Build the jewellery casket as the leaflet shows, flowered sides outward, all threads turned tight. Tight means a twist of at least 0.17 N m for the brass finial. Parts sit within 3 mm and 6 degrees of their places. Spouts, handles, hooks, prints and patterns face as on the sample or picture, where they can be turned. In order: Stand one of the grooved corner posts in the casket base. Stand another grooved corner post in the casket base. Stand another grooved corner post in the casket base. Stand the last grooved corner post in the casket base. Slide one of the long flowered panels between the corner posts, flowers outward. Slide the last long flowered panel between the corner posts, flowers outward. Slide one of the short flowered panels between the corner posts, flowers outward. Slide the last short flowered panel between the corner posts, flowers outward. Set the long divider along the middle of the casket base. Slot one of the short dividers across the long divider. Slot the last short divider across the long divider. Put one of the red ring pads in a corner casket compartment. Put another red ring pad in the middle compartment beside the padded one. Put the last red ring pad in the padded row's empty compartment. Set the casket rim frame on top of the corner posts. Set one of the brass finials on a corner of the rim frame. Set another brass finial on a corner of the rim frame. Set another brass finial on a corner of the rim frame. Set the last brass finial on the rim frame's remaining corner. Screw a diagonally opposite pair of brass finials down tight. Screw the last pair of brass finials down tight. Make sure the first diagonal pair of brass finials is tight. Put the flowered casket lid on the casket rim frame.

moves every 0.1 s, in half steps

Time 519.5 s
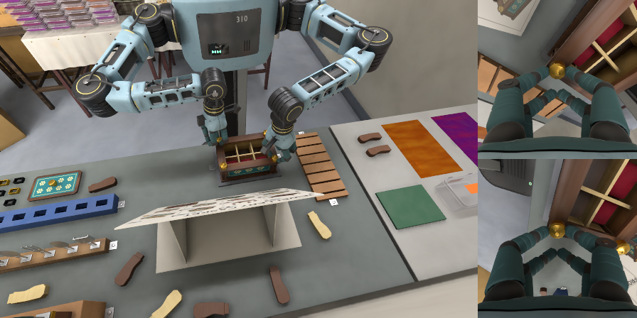C555 R479648371491600496539500408020t518482630i519518630m481507627r481492627e408597368 L533648357507600507431500572020t519518631i519482631m481492627r481508627e590584399

R498500523500644500500 L509498482500644500500
R503498523500644500500 L504500480500644500500
R506500521500644500500 L499500480500644500500
R512500519500644500500 L493500481500644500500
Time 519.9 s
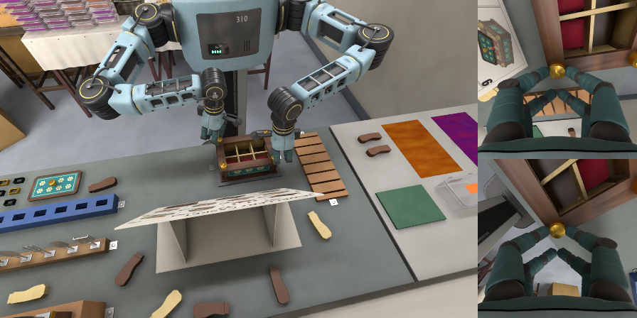C555 R479648375491600504457500410020t518482630i519518631m481507627r481492627e408601368 L535648353510600499508500600020t519518631i519482631m481492627r481508627e590582399

R513500516500636500500e498516505 L492498484497636499500
R511500512500596500500 L492498488498598501500
R505498506500552500500
L497500499500518500500
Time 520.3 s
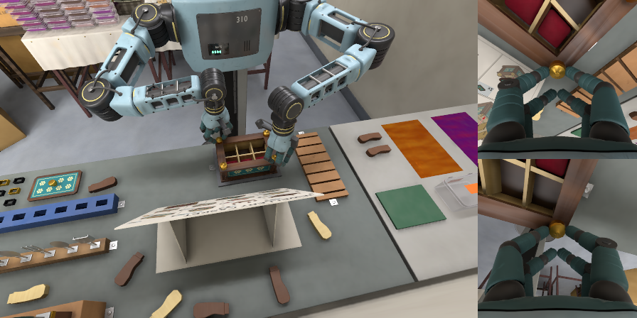C555 R481648377495600509412500452020t518482630i519518631m481507627r481492627e408603369 L534648351507600493565500576020t519518631i519482631m481492627r481508627e590582400

R501500502
hold
Ri499488496
R499498503500498500500t500503499i499494498 L499498503500498500500t500496499i500506498
R499498503500494500500t500499500i500499500 L499498503500496500500t500499500i500499500
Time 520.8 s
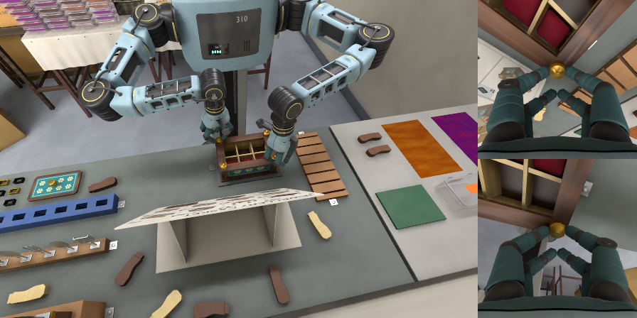C555 R481648377495599509411500454020t518482630i519518631m481507627r481492627e408603369 L533648351507600493566500575020t519518631i519482631m481492627r481508627e590582400

R497498499500468500500t500498500i500502500m500502500r500498500 L501498506500470500500t500502500i500498500m500498500r500502500
R491498496500426500500t500496500i500504500m500505500r500495500 L504498512500426500500t500504500i500496500m500495501r500505501
R488498490500390500500t500496500 L505498518500388500500t500504500i500496500
R488500486500370500500t500499500 L505498520500368500500t500503500i500497500m500496500r500504500
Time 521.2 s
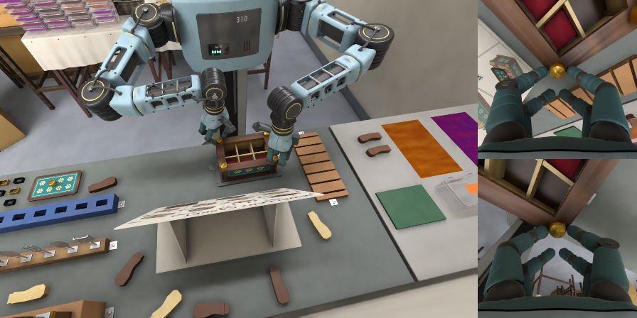C555 R480648376493599507432500426027t518478630i519522631m481511627r481488627e408602369 L534648352509600496537500593027t519522631i519478631m481488628r481511628e590582399

R492500484500362500500t500499500m500508502r500493502e501478493 L502500521500362500500m500492502r500508502e496502497
R495500482500360500500i500501500m500509503r500492503 L498500523500360500500m500491502r500509502
R499498480498360501500t500499501m500509503r500492503 L493500521500360500500m500492502r500508502
R502498481498360501500m500506502r500494502 L490498521500360500500m500495502r500506502
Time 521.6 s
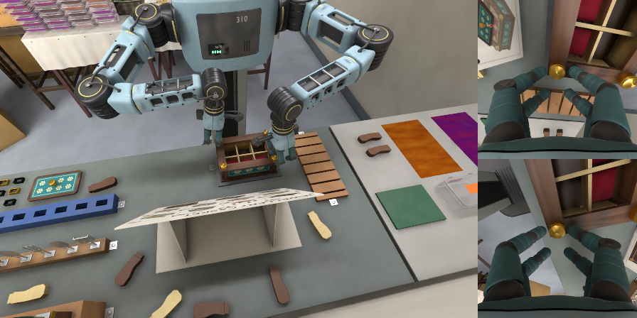C555 R479648372490600499507500400029t518477631i519523631m481519630r481481630e408598368 L534648356509600504457500590030t519523631i519477631m481480630r481519630e589583399

R505498484500360500500m500504501r500496501 L487498518500360500500m500497501
R511498486500360500500e496480497 L485500514500360500500m500498501
R514498488500360500500e496478497 L482500509500360500500
R518500491498360501500m500501500e498478496 L480500505500360500500r500501500
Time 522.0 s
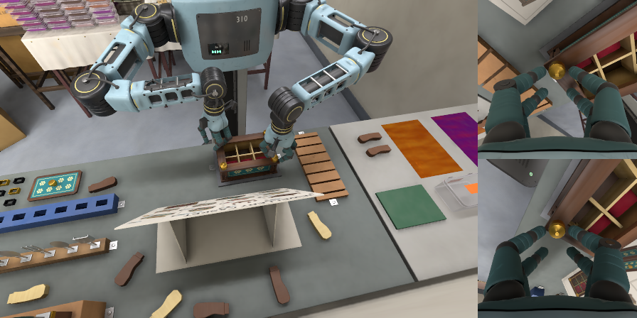C555 R480648369494600492579500438030t518477631i519523631m481522631r481477631e408595367 L531648358503600509405500530030t519523631i519477631m481477631r481523631e590584399

R520500495500360500500 L481500503500360500500m500499500
R520500499500360500500 L479498499500360500500
R520498504500360500500 L481498494500360500500
R519498506498360501500 L482498491500360500500e504500503
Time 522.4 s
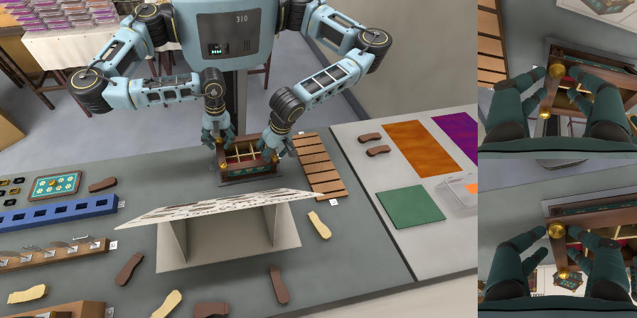C555 R484648368502600490599500516030t518477631i519523631m481523631r481477631e407593367 L528648357495600508414500450030t519523631i519477631m481477631r481523631e590585400

R517498512498360501500 L487498487500360500500e504498503
R516498514500360500500 L490498485498360501500e504498503
R513498518500360500500 L494498483498360501500e504498503
R510500520500360500500 L497500481498360501500e504498503
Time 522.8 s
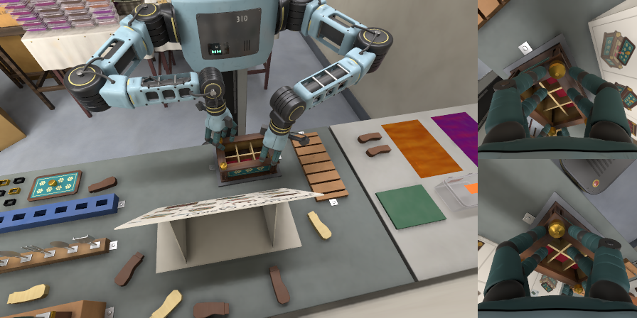C555 R487648370508600495555500584030t518477631i519523631m481523631r481477631e406591367 L526648355491600502479500402030t519523631i519477631m481476631r481523631e591585400

R504500521500360500500 L502500481501360502500e500498500
R500500522500360500500 L504500482501360502500e500500500
R497498521500360500500 L510498484501360502500e500500500
R495500521500360500500 L513498487500360500500e500500500
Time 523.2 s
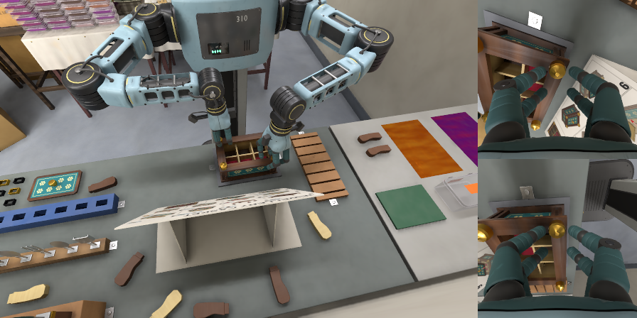C555 R487648374509600502475500597030t518477631i519523631m481523631r481477631e406589367 L526648351492599494558500418030t519523631i519477631m481476631r481523631e591585401

R491500518500378500500t500506500i500496500m500496500r500504500 L513498491500378500500t500495500i500505500m500505500r500495500e496498497
R491500513500408500500 L511500495500410500500e496500497
R495500507499446498500i500496500m500496500r500504500 L506500499500446500500t500495500i500505500m500505500r500495500e496500497
R498500505500478500500t500502499m500497499 L503500501500478500500t500498499i500504499m500504499r500496499
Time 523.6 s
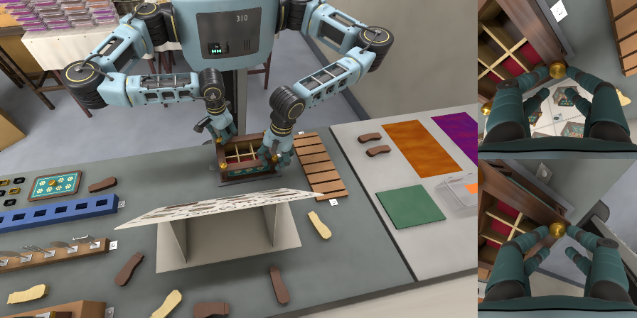C555 R486648376507600507425500566023t518481632i519520631m481520631r481481631e406588367 L528648349496599491594500465023t519519631i519480631m481481631r481519631e591585400

R503500501500522500500t500505498i500493498m500493498r500507498 L496500504500522500500t500495498i500508497m500508497r500492497
R506500495500572500500t500507497i500489496m500490497r500510497 L491500509500574500500t500493497i500511496m500510496r500490496
R508498489500614500500 L487500513500614500500
R507498483500636500500t500508498i500489497m500494498r500507498 L486498516500634500500t500493498i500510497r500494498
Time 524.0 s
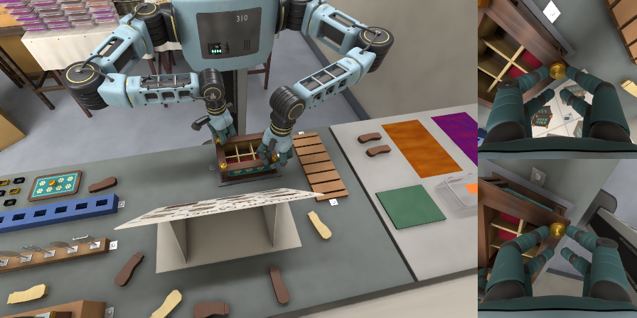C555 R487648375508600505449500586020t518482631i519518630m481511628r481489629e406589367 L527648350494600492578500438020t519518630i519482630m481490628r481510628e591585401

R504498482500642500500r500503499 L488498520498640501500i500511497
R500498482500644500500e500506500 L491500522498642501500m500501500
R495500482499644498500e502502499 L496500524498644501500e498498501
R492500484500644500500 L501500524499644498500
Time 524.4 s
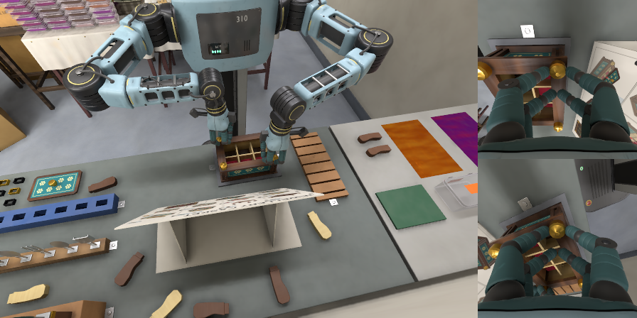C555 R487648371509600497530500595020t518482631i519518631m481509627r481492628e406590367 L525648353490599499506500400020t519518630i519482631m481491627r481507627e591585401

R488498486500644500500 L506498521499644498500
R485498488500644500500 L510500520500644500500
R482500491500644500500 L513500518500644500500
R480500496500644500500 L516500514500644500500
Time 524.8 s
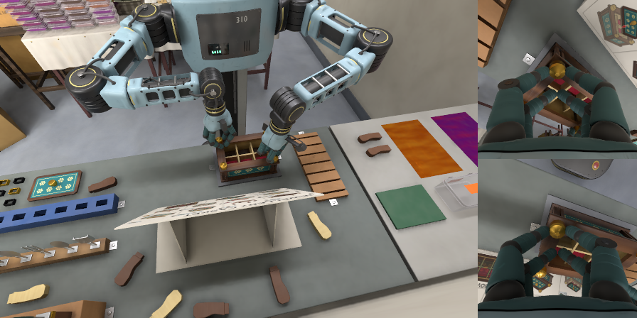C555 R485648368504600491591500540020t518482631i519518631m481509627r481492628e407592367 L527648357493600507429500430020t519518630i519482631m481491627r481507627e591585400

R480500501500644500500e506510499 L519500511500644500500
R479500504500644500500 L521500505500644500500
R482500509500642500500 L521500501500644500500
R482500513500642500500 L520500499500644500500
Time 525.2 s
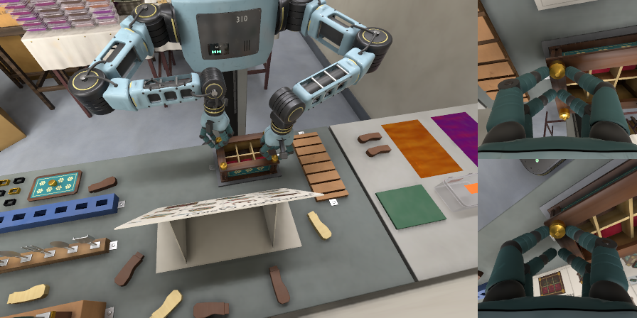C555 R481648369496600491591500458020t518482631i519518631m481509627r481492628e407594367 L530648358500600510400500507020t519518630i519482631m481491627r481507627e590585400

R486500516500644500500 L519500493499644498500e496486496
R489500519500644500500e505516502 L517500489499644498500
R493498521500644500500e504516503 L513500487499644498500
R497498521500644500500e502516504 L510500484500644500500
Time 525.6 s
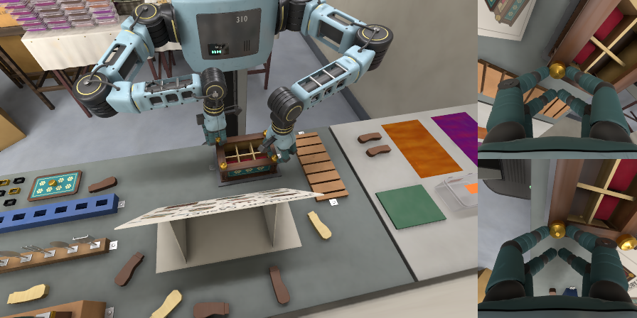C555 R479648371491600497529500404020t518482631i519519631m481509627r481492628e408598368 L534648356508600506439500579020t519518630i519482631m481491627r481507627e589582399

R500500522500644500500e503520505 L506500481500644500500
R505500522500644500500e500518504 L502500481500644500500
R510500520500644500500 L497500481500644500500
R513500518500644500500 L493500481500644500500
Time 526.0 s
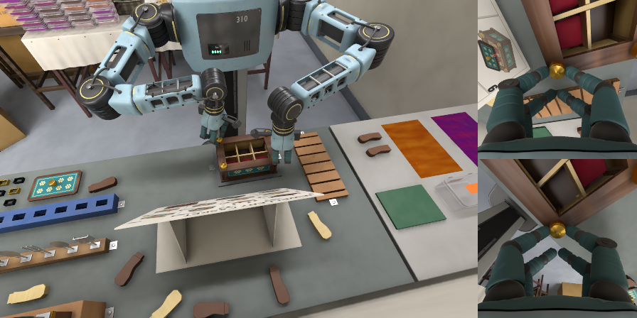C555 R479649375492600505447500415020t518482631i519519631m481509627r481492628e408601368 L535648353509600498520500598020t519518630i519482631m481491627r481507627e590582399

R512500514500618500500 L491500487499618498500
R506500508500572500500 L494500492499572498500
R502498504500532500500
hold
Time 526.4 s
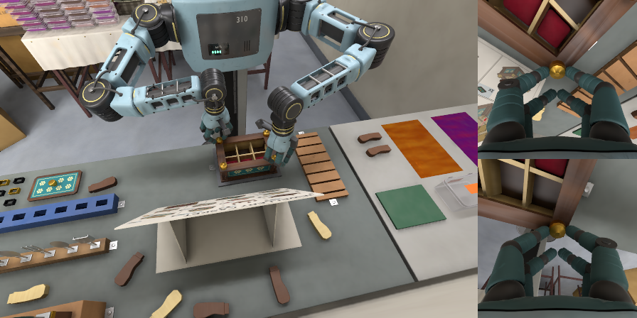C555 R481648377495600509412500453020t518482631i519519631m481509627r481492628e408603369 L534648351508599493566500575020t519518630i519482631m481491627r481507627e590581399

L498500501500502500500
Ri499488496
hold
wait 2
R499500503500496500500t500504499i500494498 L499498503500496500500t500497499i500506498
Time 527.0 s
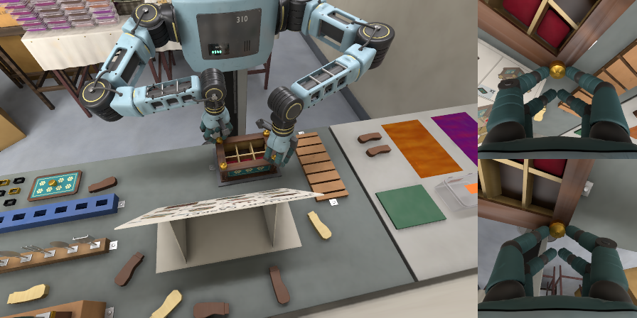C555 R481648377495599509411500454020t518482631i519518631m481509627r481492628e408603369 L533648351508599493567500575020t519518630i519482631m481491627r481507627e590581399

R498500501500486500500t500501500i500501500 L500498504500486500500t500499500i500499500
R494498496500448500500t500498500i500502500m500502500r500498500 L503498510500448500500t500502500i500498500m500498500r500502500
R489498492500408500500t500496500i500504500m500505501r500495501 L505498515498408501500t500504500i500496500m500495500r500505500
R487498488500378500500t500494500i500505500m500509502r500491502e501478493 L505498518498378501500t500504500i500496500
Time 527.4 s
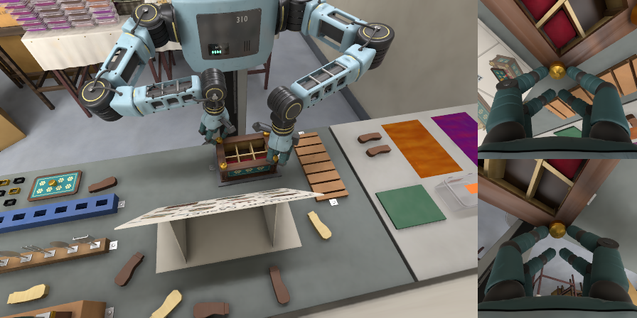C555 R480648376493599507432500427026t518479631i519522631m481511628r481489628e408602369 L534648352509600496538500593026t519521631i519479631m481489627r481510627e590582399

R488500486500366500500i500504500m500510502r500490502 L504500521500366500500i500497500m500495501r500505501
R492500484500362500500t500498500i500501500m500509502r500491502 L500500522500362500500t500501500m500493502r500508502
R497498481500362500500m500507502r500493502 L496500522500360500500m500492503r500509503
R502498481498362501500 L492498520500360500500m500492503r500509503
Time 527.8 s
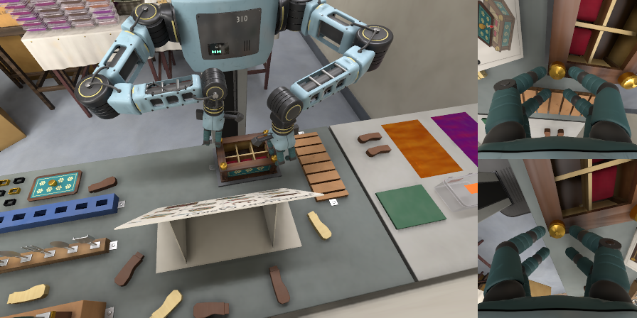C555 R479648372490599499506500400032t518476631i519524631m481521630r481479631e408599368 L534648356509600504458500591030t519523631i519477631m481481630r481518629e589583399

R505498484498362501500m500503501r500497501 L489498519500360500500
R508500485500360500500e496478496 L486500516500362500500t500501500r500504501e499504503
R512498487500360500500e496474496 L482500513500362500500m500498500e499502503
R515498490500362500500 L479500508500362500500e500500500
